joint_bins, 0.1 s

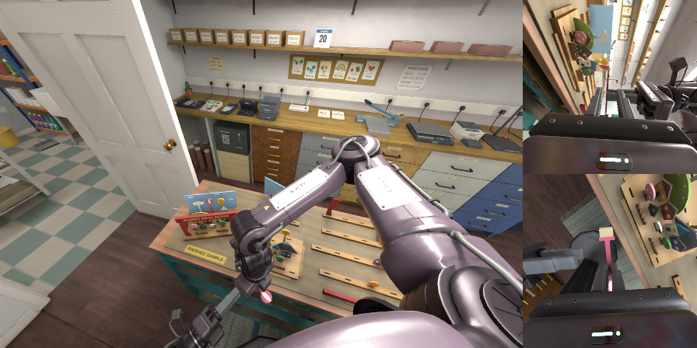R joints 86 28 -114 124 -70 -16 -23, 292 -75 155, 0 0 -100, 43 -90 0, 6. L joints -28 29 -25 105 -31 24 87, 292 -9 151, 43 -90 -1, -1 -1 100, 26. Torso joints 894. Base. Head -22 42. Camera 119 -19 776, 69 -29 -66, -38 -93 1

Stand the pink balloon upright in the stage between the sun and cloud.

128 128 128 128 128 128 128 0 129 127 128 126 128 130 128 59 128 128 128 128 128 128
